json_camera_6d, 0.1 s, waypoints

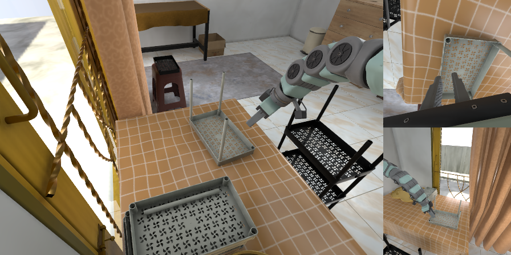R 228 -24 743, -31 46 83, -72 46 -52, 22. Base. Camera 614, 1 -74 -68
{"arm": {"position": [0.228, -0.024, 0.743], "rotation": [0.623, 0.760, -0.185, -0.717, 0.460, -0.525], "gripper": 0.022}, "base": [0.000, 0.000, 0.000]}

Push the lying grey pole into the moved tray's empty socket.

{"arm": {"position": [0.226, -0.015, 0.674], "rotation": [0.788, 0.614, -0.043, -0.491, 0.586, -0.645], "gripper": 0.022}, "base": [0.000, 0.000, 0.000]}
